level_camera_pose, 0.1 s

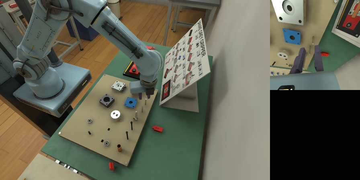R 47 531 404, 0 100 0, 99 0 14, 27. Base. Camera 602, -1 77 64, 100 2 0
R512633351500600500599500514027 B500500500

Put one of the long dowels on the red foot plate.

R511637352500600500599500514014
